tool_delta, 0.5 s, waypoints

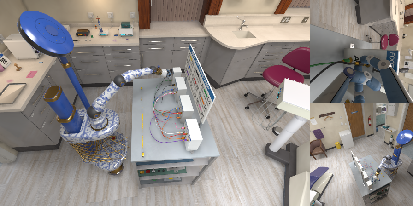R 170 965 1216, 70 57 43, 71 -61 -35, 18, tips 0 29 102, 12 -1 145, -10 -3 144. Base. Camera 1968, 1 75 66, 100 -2 0

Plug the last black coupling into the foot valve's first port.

R497494483501500501484t500499499i485501494m514501494 B500500500
